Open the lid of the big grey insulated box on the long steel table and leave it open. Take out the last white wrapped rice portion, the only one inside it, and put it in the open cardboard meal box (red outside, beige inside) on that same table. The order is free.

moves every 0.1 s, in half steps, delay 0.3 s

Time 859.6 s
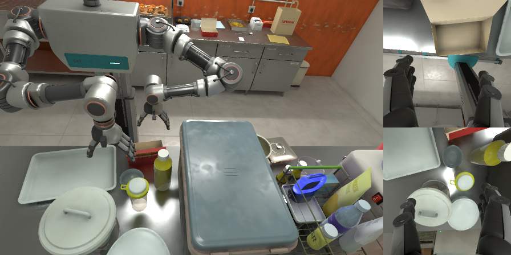C543 R443654367500600500600500509126t500425645i523574647m500574647r477574647e361613389 L469692449500600500400500491126t500576645i523426647m500426647r477426647e550614447

hold
R492476503e488472491 L496488489
R482436509e472424480 L487470471
R478432510503516503500e476400481 L483458457
R481460507507542508500e493428492 L481452454
R481474507510556511500e497442497 L482452455
R476470511510560511500e490446497 L485454459e491486480
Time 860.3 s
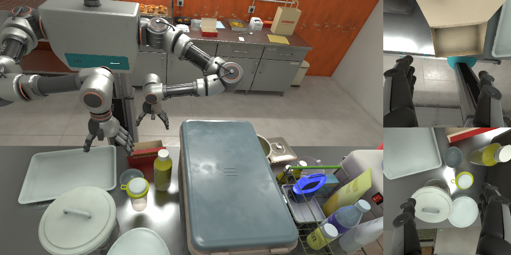C543 R441646368500600499600500508126t500425645i523574647m500574647r477574647e358605387 L467688445500600500400500490126t500576645i523426647m500426647r477426647e549613445

R469462513510562511500e480442498 L487452458499500504500e495474487
R464460517510562511500e477444500 L489448462498498507500e504462494
R463460515510560511500e477458500 L489446462499498509500
R467464514510560511500e475472500 L489448464499498509500
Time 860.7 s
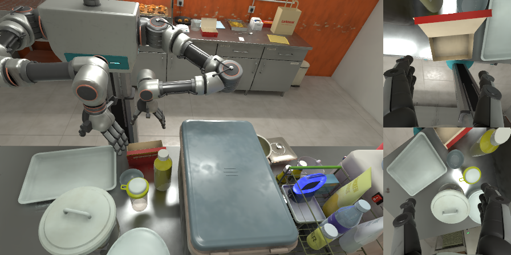C543 R436639370493599508594509467126t500425645i523574647m500574647r477574647e356590385 L464677436500600500400500490126t500576645i523426647m500426647r477426647e546608439

R469468513510562511500 L491448463499498509500
R468472511510562511500 L491448463498498507500
R468474511510560511500 L492446465498498507500
R467474514510560509500 L491444467499498509500
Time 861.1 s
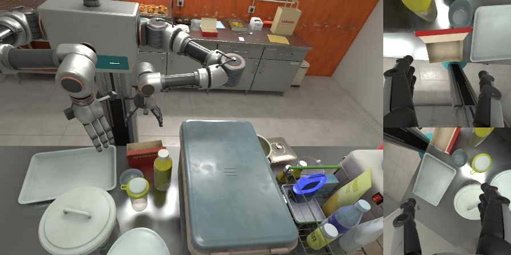C543 R428631374491598518568519429126t500425645i523574647m500574647r477574647e351581385 L461665427493600499401493489126t500576645i523426647m500426647r477426647e547601439

R463476515512562504500 L494442470498498513500
R461478516514560497500e425488503 L494442472497498516500
R461480516512560492500 L495442474496496518500
R459482517511562490500 L495442474497496520500
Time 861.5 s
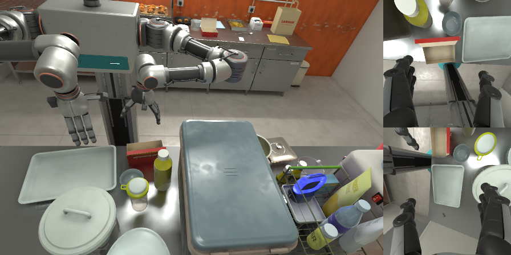C543 R421625377496596529527529408126t500425645i523574647m500574647r477574647e343577385 L459653420487599498402487488126t500576645i523426647m500426647r477426647e548596439

R457484517514562491500 L498442477497496520500
R457484517514560491500 L499444479497496520500
R458488519511560490500 L500448483497496520500
R456490520511562490500 L500452483497496522500
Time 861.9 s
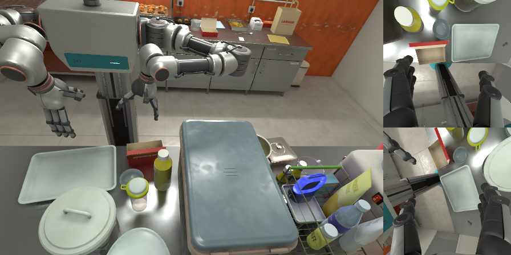C543 R412621381517592534485537408126t500425645i523574647m500574647r477574647e324576387 L458640414473596495405473486126t500576645i523426647m500426647r477426647e551593444

R459490521511562490500e403498545 L500454481497496522500
R461492520511560490500e411496548 L501454478497494522500e511494532
R462494518512560492500e415494553 L503452473497494522500
R462494518512560492500e420498556 L503448471497496520500
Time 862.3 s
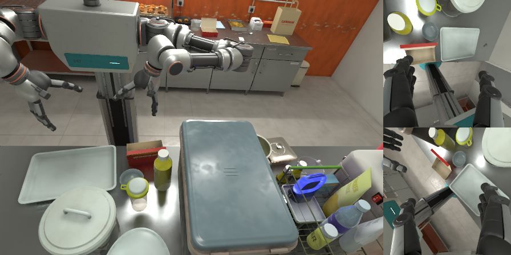C543 R403618385539587529449547427126t500425645i523574647m500574647r477574647e302576393 L458628410458591492411457484126t500576645i523426647m500426647r477426647e554592451

R473494514508544493500 L503460478496498514500
R487498507503520497500 L500482489
L501498496
L501502497501500502500
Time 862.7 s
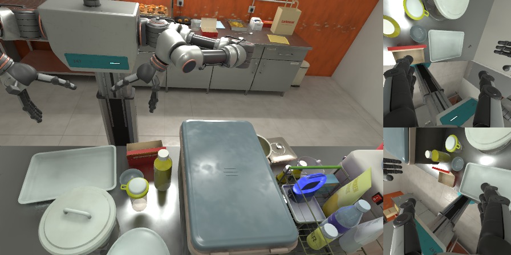C543 R395616389555582515427556459126t500425645i523574647m500574647r477574647e283575405 L458617404445583488419444482126t500576645i523426647m500426647r477426647e557591456

hold
hold
B500502500
B500508499
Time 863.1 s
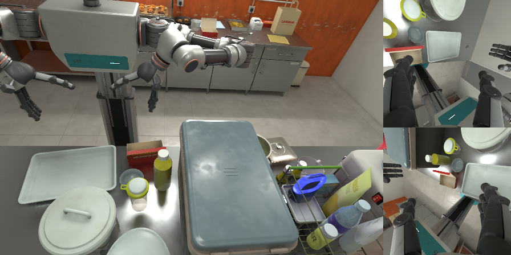C543 R395616389556582512426556463126t500425645i523574647m500574647r477574647e280576407 L458616403444582487420442482126t500576645i523426647m500426647r477426647e557590456

B500517497
B500526496
B500533495
B500540494
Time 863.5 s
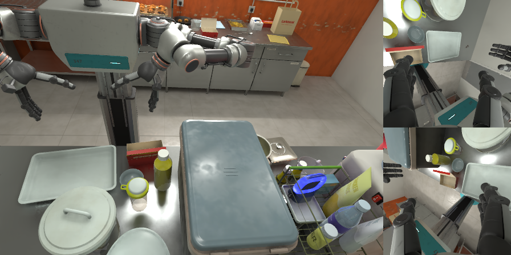C543 R396616389556582512426557463126t500425645i523574647m500574647r477574647e282576407 L459616403444582488420443482126t500576645i523426647m500426647r477426647e558591456

B499547493
B499553492
L503500501 B499558491
B498562491
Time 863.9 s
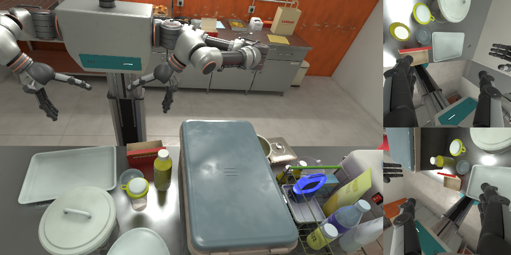C543 R410616391556582512425556464126t500425645i523574647m500574647r477574647e294576410 L474616404444582488420443484126t500576645i523426647m500426647r477426647e571591455

B498566491
B498568490
B497570489
B495570489
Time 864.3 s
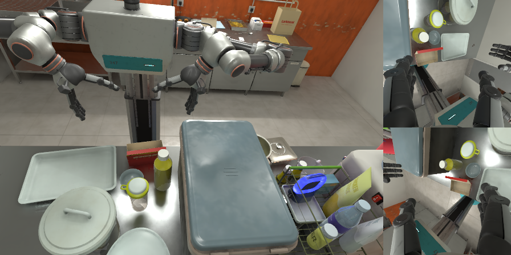C543 R433616393557582510425556466126t500425645i523574647m500574647r477574647e316576416 L497616405443582490419443486126t500576645i523426647m500426647r477426647e595591454

B495569490
B496567490
B495565491
B494561491
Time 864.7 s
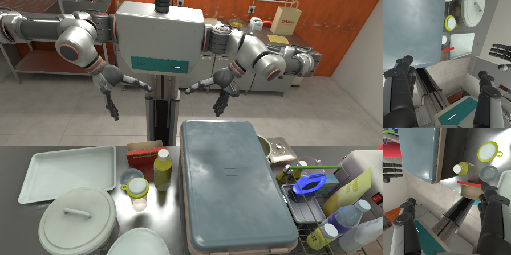C543 R460616397557582508423556469126t500425645i523574647m500574647r477574647e344576423 L525616406443582492419442488126t500576645i523426647m500426647r477426647e623591452

B494556492
B495551492
B496545493
B496538494
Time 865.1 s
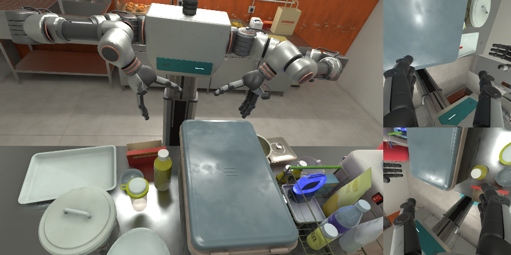C543 R486616400557582507422556471126t500425645i523574647m500574647r477574647e370576429 L550616407443582494419442491126t500576645i523426647m500426647r477426647e650591450

B496530496
B497523497
B498515498
B499507498
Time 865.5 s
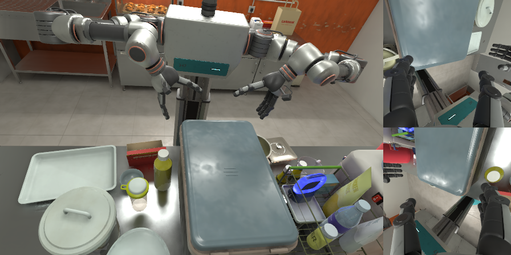C543 R502616402557582505422556473126t500425645i523574647m500574647r477574647e389576434 L567616408443582495419442492126t500576645i523426647m500426647r477426647e669591449

hold
hold
hold
hold
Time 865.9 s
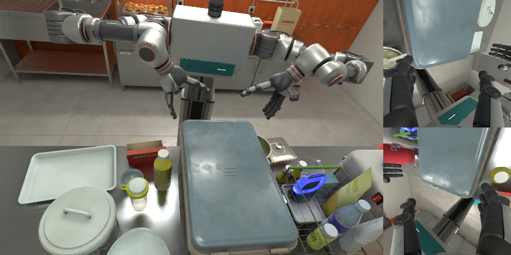C543 R507616403557582505422556473126t500425645i523574647m500574647r477574647e396576436 L572616409442582495419442493126t500576645i523426647m500426647r477426647e676591448

hold
hold
hold
hold
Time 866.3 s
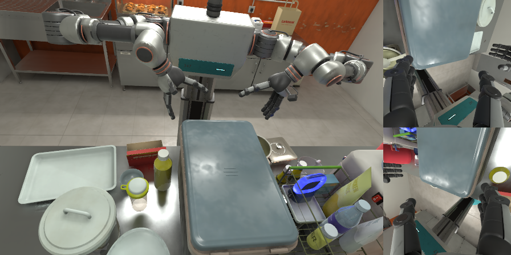C543 R506616403557582505422556473126t500425645i523574647m500574647r477574647e395576436 L571616409443582495418443493126t500576645i523426647m500426647r477426647e676591448

Lt500504498i500503500m500503500r500503500
Lt500513492i500506501m500506501r500506501
Lt500518489i500520505m500520505r500520505
Lt500516490i500520505m500520505r500520505
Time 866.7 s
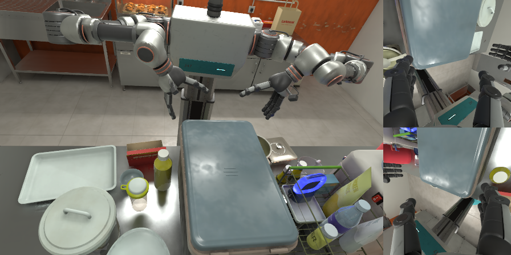C543 R506616403557582505422556473126t500425645i523574647m500574647r477574647e395576436 L571616409443582495419442493126t500576645i523426647m500426647r477426647e676591448

Lt500510493i500520504m500520504r500520504
Li500520502m500520502r500520502
Li500520501m500520501r500520501
Li500520500m500520500r500520500
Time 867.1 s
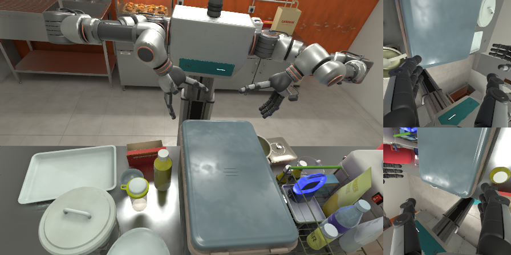C543 R507616403557582505422556473126t500425645i523574647m500574647r477574647e395576436 L571616409443582495419442493126t500591636i523444651m500444651r477444651e676591448

Li500520498m500520498r500520498
Li500520497m500520497r500520497
Lt500501500i500519496m500519496r500519496
Lt500502499i500519495m500519495r500519495
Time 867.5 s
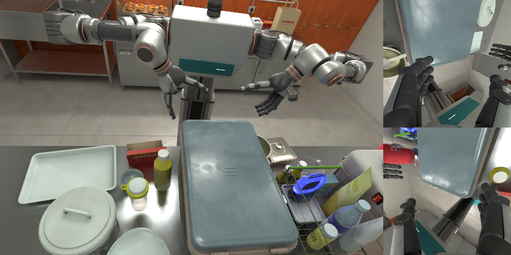C543 R506616403557582505422556473126t500425645i523574647m500574647r477574647e395576436 L571616409443582495419442493110t500594633i523466652m500466652r477466652e676591448

Ri500499499m500499499r500499499 Lt500502499i500518494m500518494r500518494
Ri500492502m500492502r500491502 Lt500502498i500513494m500513494r500513494
Ri500480506m500480506r500480506 Lt500502499i500509495m500509495r500509495
Ri500480505m500480505r500480505 Li500506495m500506495r500506495
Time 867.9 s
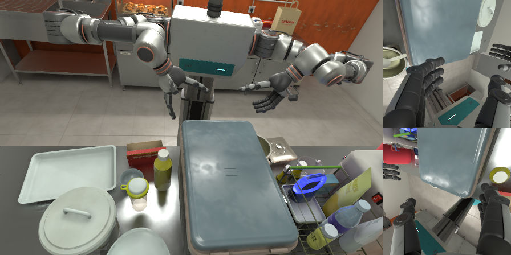C543 R506616403557582505422556473126t500425645i523574647m500574647r477574647e395576436 L571616409443582495419442493090t500596632i523489648m500489648r477489648e676591448

Ri500480504m500480504r500480504 Li500504496m500504496r500504496
Ri500479502m500479502r500479502 Lt500499500i500503497m500503497r500503497
Ri500480501m500480501r500480501
Ri500480500m500480500r500480500 Lt500499500
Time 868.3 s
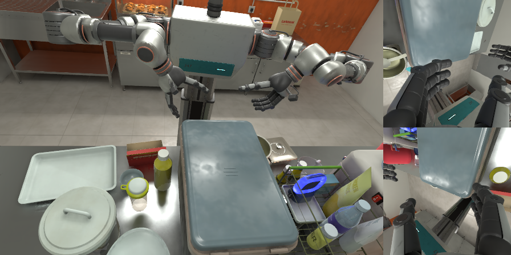C543 R506616403557582505422556473114t500425645i523556651m500556651r477556651e395576436 L571616409443582495419442493080t500598631i523500641m500500641r477500641e676591448

Ri500480498m500480498r500480498 Lt500501500
Ri500480497m500480497r500480497
Ri500480496m500480496r500480496
Ri500481494m500481494r500481494
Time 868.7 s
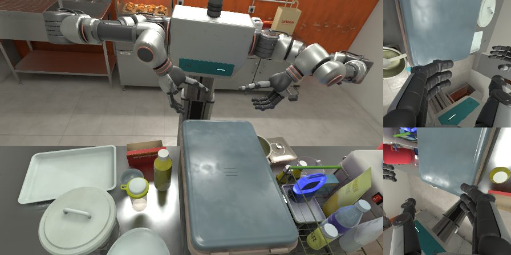C543 R506616403557582505422556473092t500424645i523533653m500533653r477533653e395576436 L571616409443582495419442493077t500597631i523502639m500502639r477502639e676591448

Ri500484494m500484494r500484494
R497504499i500488494m500488494r500489494 L504504499
R485530495505506496500i500492495m500491495r500492495 L523528498499500503500
R473558490511514494500i500494495m500494495r500494495 L543554495500500506500
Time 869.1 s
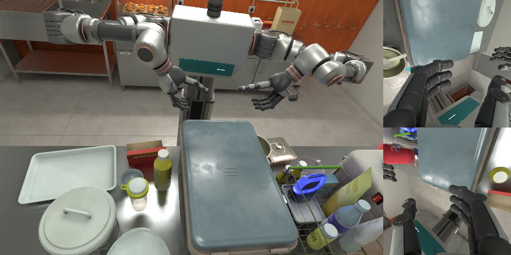C543 R506616403557582505422556473069t500424645i523510648m500510648r477510648e395576436 L571616409443582495419442493078t500598631i523502639m500502639r477502639e676591448

R469570492514518493500i500495495m500495495r500495495 L553564494499500509500
R471570491514520491500i500497497m500497497r500497497 L555566493499502509500
R476570492512514492500 L547572494500502506500
R483574493507508495500 L537576496499500504500
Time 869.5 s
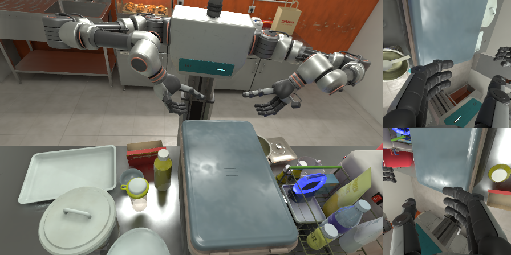C543 R503625401560580505422560482058t500424645i523500641m500499641r477500641e393580438 L577624408440580495420440493078t500598631i523502639m500502639r477502639e679593455

R490578495504504499500e495530504 L522580496
R497578497e501524497 L509580497
R506568500e506526492 L497570497e502512499
R511554500e507526491 L491556499500500500500e496512489
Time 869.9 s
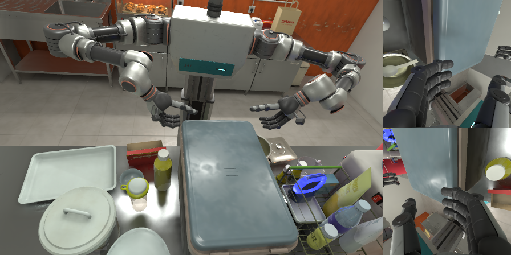C543 R498641400564576506424565493056t500424645i523498639m500497639r477498639e388589442 L586640407436577495423436494078t500598631i523502639m500502639r477502639e683597467

R513536500 L489536500
R511524502 L487524500
R511514502 L487514498
R511510502 L487510500
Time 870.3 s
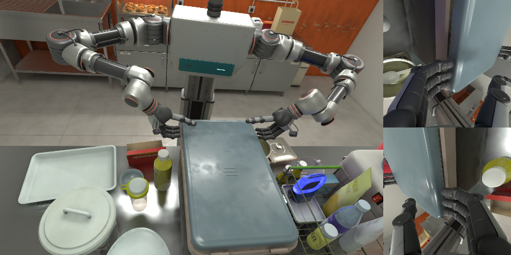C543 R499654400564576506424565494056t500424645i523498639m500497639r477498639e389595441 L586654406436577495424436494078t500598631i523502639m500502639r477502639e683599466

R511508500 L482510498
R515510501m500501501 L478510497i500499502m500498502r500498502
R519512500i500501502r500500502 L474512499i500499503m500498503r500497503
R522512501m500501502r500500503 L473514497i500500503
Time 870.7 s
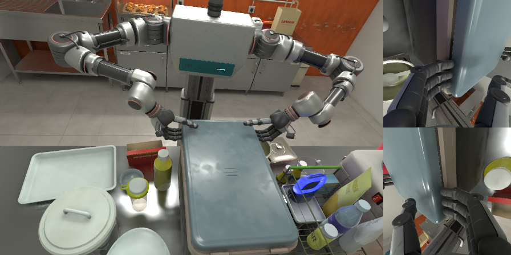C543 R501656400564577505424564493056t500424645i523497638m500497638r477497638e391597439 L585656406436577494423436494077t500598631i523503638m500503638r477503638e682601465

Ri500501503m500501503r500499503 L473514497i500502503m500499504r500498504
R522510501m500500503r500498502 L473514497i500504502m500501503
R520508502 L473510497
R522506501502502499500 L471508497503502501500
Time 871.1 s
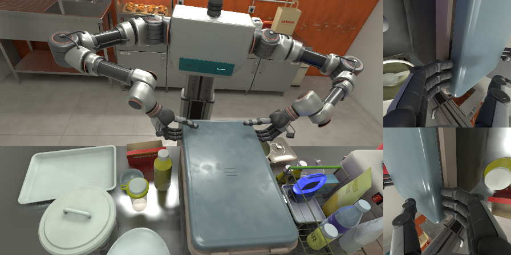C543 R502656400564577505424564493057t500424645i523498639m500498638r477498638e391597439 L584656406437577494423436494078t500598631i523501639m500502639r477502639e682601464

R522504501508504499500 L471506497507498502500
R523504500515506499500i500497498m500497498r500497498 L469504496514496504500
R523504500516508498500i500495495m500494495r500493495 L469504496517496505500
R522502501516506498500i500493494m500491493r500488492 L471504497517496505500
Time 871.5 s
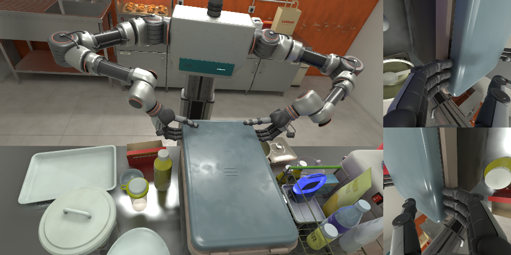C543 R502655400563577505423564495059t500424645i523500641m500500641r477501641e391596439 L584655406437577494423437492080t500598631i523500641m500500641r477500641e682601464

R519500500516504498500i500490493m500486491r500484490 L471504497517498505500
R519496500516502497500i500488493r500484491 L471502497517502505500i500505495m500507494r500510494
R519494500515502495500i500488495 L471502497515502507500i500506494m500509493r500513492
R519490500515502495500 L472500499516502509500i500509493m500512492
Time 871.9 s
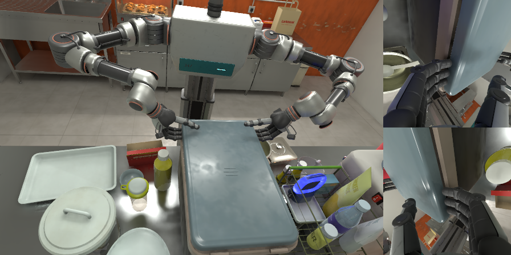C543 R502655400563577512422563505061t500424645i523500639m500502640r477505641e393596437 L584654406436577500424437482083t500598631i523499642m500497643r477495644e682601463

R520488502516500497500 L476498498517500507500i500513493m500516491
R522488501516500497500 L478494497517500507500i500512495m500516490
R523488500517502494500 L478494497515500507500i500510498
R523490500517502494500e519498481 L478494497513498508500
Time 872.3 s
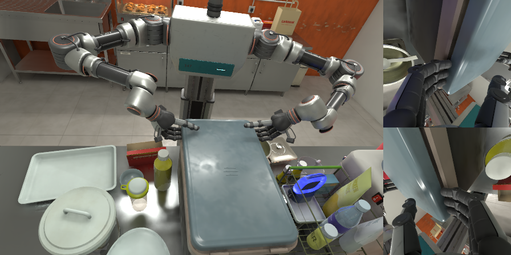C543 R502655399563575519423562513060t500424645i523497638m500502639r477506642e394596435 L583654406435575509426438475084t500598631i523499638m500496641r477493644e680602460

R523494498516502497500 L480496497515498507500i500498504m500506500
R523496498516502498500 L479496495515498505500i500497505m500508501
R520496497516502497500i500509506m500499503r500490498 L481498494515498505500i500494505m500509500
R520494497516502497500i500515508m500497502r500490499 L481498494515498505500i500497502m500509500
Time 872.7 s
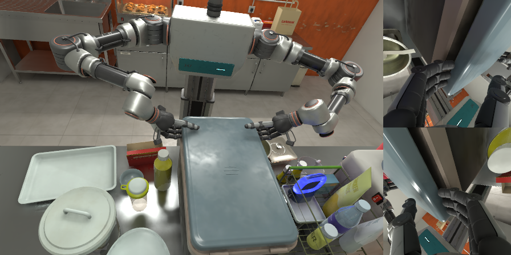C543 R502653400565571528424562521056t500424645i523493635m500498637r477504640e396596433 L583653406432571517428439467079t500598631i523505637m500501637r477496641e679604457

R520496497516502497500i500517509m500495501r500490499 L481500494517498505500i500500499
R518498498516502497500i500506503m500492500r500489498 L482498496515496505500
R519498500510504499500i500498499r500486495
Ri500493496m500489497 L484496497503498503500i500501499m500503496
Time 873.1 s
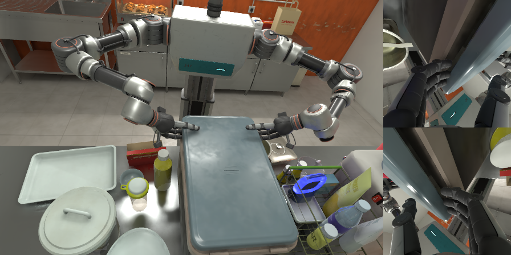C543 R502652399566567535425560528059t500424645i523501641m500501640r477507643e398597431 L583652406430567524430440461081t500598631i523500642m500499641r477494643e678605455

Ri500494497m500495495 Li500501499m500501497
Ri500496498m500497496r500486495 L486498496m500500497
R520500502501500497500i500499500m500498496 L486498496500498500500m500502496
R517498500502488493500m500495495 L488496496500510506500m500505495
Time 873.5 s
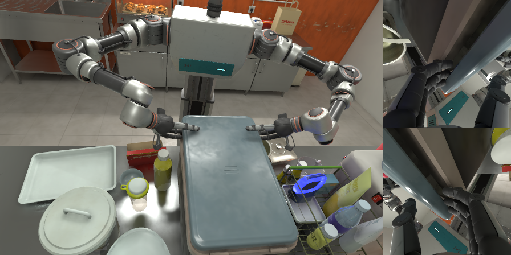C543 R502652399567564538425559531059t500424645i523499640m500500643r477507643e399598430 L582652406428564528431441457081t500598631i523502640m500499643r477493642e677606453

R517496500500478487500i500501500m500491493 L488494496498522513500m500509493
R517494500498472484500m500488492 L488494496497528516500
R515494499498470482500 L490494497495530517500
R512492498496470482500m500499502 L490494497493530517500m500503501
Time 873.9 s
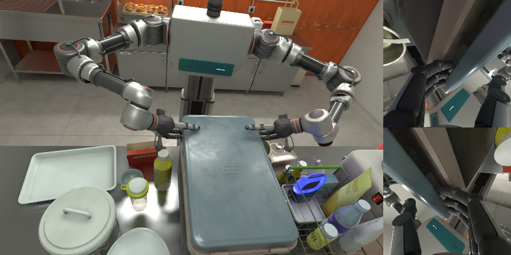C543 R503652399566561544425561526059t500424645i523497639m500501640r477506643e400600429 L582651406428561532431439462083t500598631i523502639m500497641r477493642e676607452

R504492499492470484500r500492496 L490492497491528516500r500508496e482506473
R498488501486472486500m500507506r500492496 L494488500485528512500m500498503r500507496
R496484501483474487500m500504503r500492496 L498484501479526507500r500508495
R497480503476478492500m500501500r500491496 L501480502473522503500r500508495
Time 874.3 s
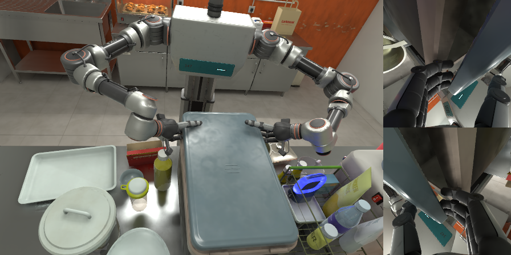C543 R505650399562554557430571508052t500424645i523498639m500494636r477498641e407604425 L581650406430554546433429481076t500598631i523502639m500504637r477502639e672611446

R495480504471484497500r500492496 L499476504470516500500
R482486502480492498500 L499474509467508497500r500505496
R465492502 L497474516464500496500
R445490500e473488520 L488476521466492495500
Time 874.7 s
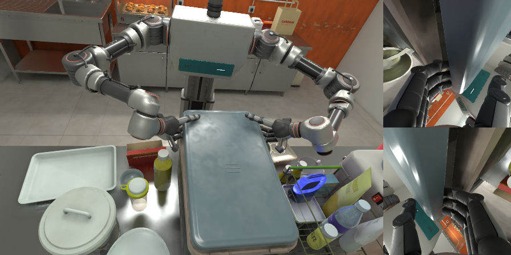C543 R504647399555559559437576484056t500424645i523498639m500498640r477494639e409604423 L581647405436559549435425506077t500598631i523502639m500503639r477506637e670610442

R430482499e465482527 L483474525469484496500m500503498
R424480495e469486526 L482468528471480497500i500505497m500505496
R427482492498500501500e471484525 L482462528471478497500i500508494m500507494
R447486493489508506500e466480531 L484446521470478500500i500511493m500507494
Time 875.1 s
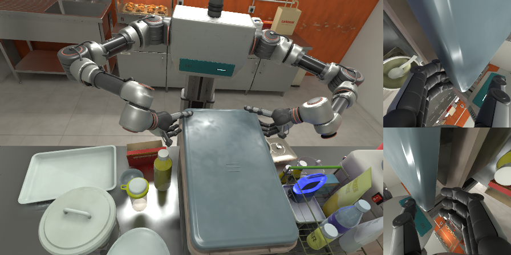C543 R496645399554562556437575478056t500424645i523498639m500497639r477488636e404602426 L580643408438572531432431523080t500598631i523499641m500500641r477507634e674605448

R464492496481518511500 L489432512471478502500i500512491
R459492491477522514500 L496422501472478504500i500514491m500503499
R440492485477522514500 L498420494472480504500i500514491m500498503
R429488480477520512500 L498424488469482502500i500512492m500496504
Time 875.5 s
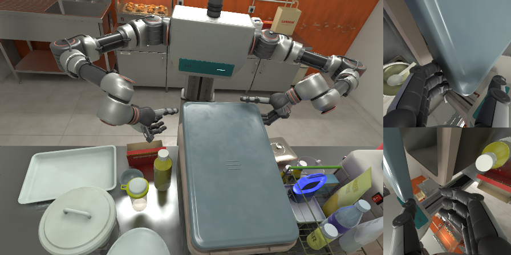C543 R482641397555567550434572477056t500424645i523498639m500497639r477488636e396598433 L577634412436577504427437526074t500598631i523500640m500506636r477510634e680599458

R425490480477520512500 L498428482467486503500i500508494m500496503
R425490480477522512500 L498428475465488504500i500503497m500497502
R428490481477522514500 L499428468465490504500i500498500
R429490480477520514500 L501426460465490504500i500494503
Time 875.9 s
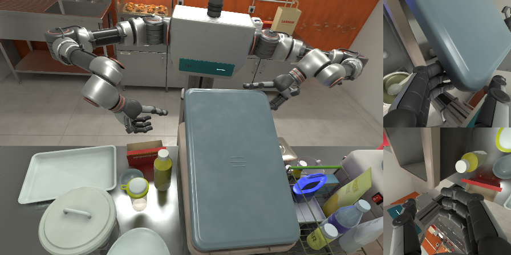C543 R469640393554579528424561477056t500424645i523498639m500497639r477488636e387594444 L576618410436573477424442529075t500598631i523507636m500505637r477510633e683594464

R429490480477520512500 L502424451465488504500i500491504
R429490480477520512500 L503424442465488502500i500491505e495480485
R429492479477520514500 L504424435466488499500i500492504
R429492479477522514500 L504428427470492498500i500496503
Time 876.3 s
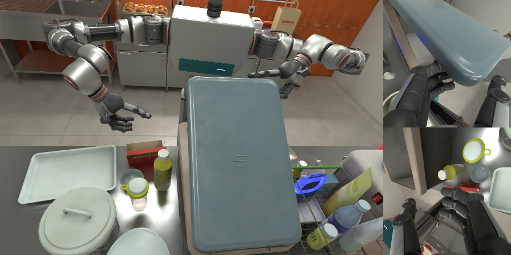C543 R453638388549587506415549480056t500424645i523498639m500497639r477488636e380592456 L576601402437563455422449537077t500598631i523503638m500503639r477510633e683591465

R429492479477522512500 L505436420471494497500i500502500
R429492479477520512500 L505446411473494495500i500507497
R433492479479518512500 L503456406475494494500i500511495
R459496487486512507500 L501464402476494493500i500512493
